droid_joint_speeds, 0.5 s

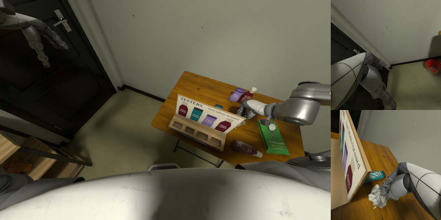R joints 20 111 -53 129 -132 21 -125, 392 -427 119, 0 1 -100, 99 17 1, 0, tips 17 41 135, 25 54 136, 6 52 136, -11 51 132. L joints 40 73 -6 127 71 -99 48, 565 385 400, 0 0 -100, -100 0 0, 104, tips 9 10 133, 25 -112 135, 6 -113 135, -11 -113 131. Torso joints 692. Base. Camera 124 -5 637, 55 -4 -84, -7 -100 0

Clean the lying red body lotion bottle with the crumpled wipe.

[-0.18, 0.30, -0.49, 0.00, -0.37, -0.89, -0.39, 1.00, 0.000, 0.000, 0.000, 0.000, 0.000, 0.000, 0.000, 0.000, 0.000, 0.000, 0.000, 0.000, 0.00, 0.00, 0.00, 0.00, 0.00, 0.00, 0.00, 0.00, 0.000, 0.000, 0.000, 0.000, 0.000, 0.000, 0.000, 0.000, 0.000, 0.000, 0.000, 0.000, 0.000, 0.000, 0.000, 0.000]
